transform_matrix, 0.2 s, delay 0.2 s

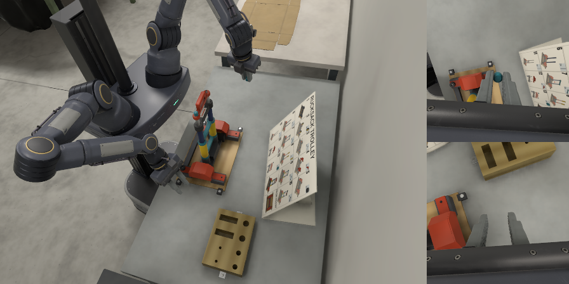R 410 -229 152, 48 0 -88, 0 -100 0, 31. L 430 220 321, 1 22 -98, 100 -3 0, 14. Base. Camera 855 -544 1095, -39 46 -80, 84 54 -10
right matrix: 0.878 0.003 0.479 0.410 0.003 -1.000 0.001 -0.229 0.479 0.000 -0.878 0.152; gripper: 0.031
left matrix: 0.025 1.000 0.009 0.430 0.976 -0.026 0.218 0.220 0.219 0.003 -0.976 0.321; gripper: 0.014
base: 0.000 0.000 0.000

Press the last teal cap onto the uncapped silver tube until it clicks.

right matrix: 0.878 0.003 0.479 0.410 0.003 -1.000 0.001 -0.230 0.479 0.000 -0.878 0.152
left matrix: -0.153 0.987 -0.038 0.383 0.958 0.158 0.239 0.136 0.242 0.000 -0.970 0.356; gripper: 0.000
